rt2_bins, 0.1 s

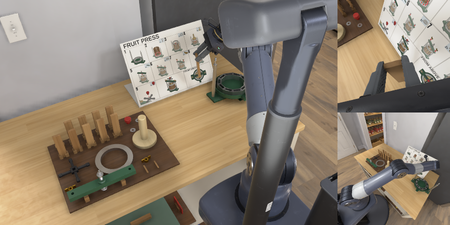R 713 -166 224, 30 61 -73, 94 -33 12, 29. Base. Camera -329 491 1041, 66 -32 -68, -47 -88 -4

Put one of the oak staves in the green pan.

0 131 106 126 136 127 95 212 128 128 128
